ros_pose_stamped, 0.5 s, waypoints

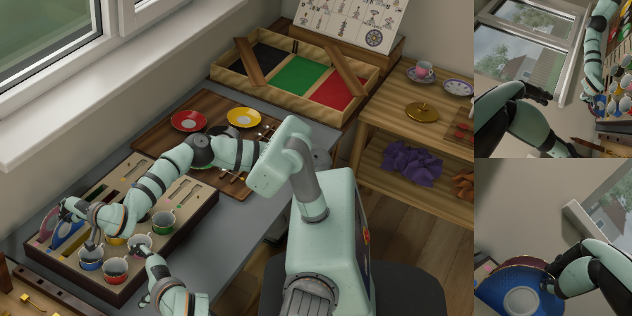R 762 -2 121, 54 -23 -81, 73 -34 59, 0, tips 13 32 104, 21 43 106, 5 44 106. L 470 311 330, 58 -26 -77, -30 81 -50, 81, tips 13 10 103, 18 -89 104, 3 -90 105. Camera 241 1026 1259, 7 -77 -64, -99 -15 7
right_pose: {position: {x: 0.7621, y: -0.0019, z: 0.1210}, orientation: {x: 0.800, y: 0.515, z: 0.173, w: 0.256}}
right_gripper: {position: 0.0000}
right_thumb: {thumb_x: 0.0130, thumb_y: 0.0322, thumb_z: 0.1043}
right_index: {index_x: 0.0208, index_y: 0.0429, index_z: 0.1058}
right_middle: {middle_x: 0.0054, middle_y: 0.0438, middle_z: 0.1056}
left_pose: {position: {x: 0.4704, y: 0.3108, z: 0.3296}, orientation: {x: -0.228, y: 0.913, z: -0.209, w: 0.267}}
left_gripper: {position: 0.0806}
left_thumb: {thumb_x: 0.0127, thumb_y: 0.0104, thumb_z: 0.1033}
left_index: {index_x: 0.0178, index_y: -0.0891, index_z: 0.1042}
left_middle: {middle_x: 0.0034, middle_y: -0.0896, middle_z: 0.1052}

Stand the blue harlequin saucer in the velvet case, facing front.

right_pose: {position: {x: 0.7621, y: -0.0011, z: 0.1208}, orientation: {x: 0.800, y: 0.515, z: 0.173, w: 0.256}}
right_gripper: {position: 0.0171}
right_thumb: {thumb_x: 0.0127, thumb_y: 0.0215, thumb_z: 0.1044}
right_index: {index_x: 0.0207, index_y: 0.0560, index_z: 0.1051}
right_middle: {middle_x: 0.0054, middle_y: 0.0538, middle_z: 0.1053}
left_pose: {position: {x: 0.4709, y: 0.3108, z: 0.3294}, orientation: {x: -0.227, y: 0.912, z: -0.209, w: 0.270}}
left_thumb: {thumb_x: 0.0127, thumb_y: 0.0103, thumb_z: 0.1033}
left_index: {index_x: 0.0178, index_y: -0.0890, index_z: 0.1043}
left_middle: {middle_x: 0.0034, middle_y: -0.0895, middle_z: 0.1053}
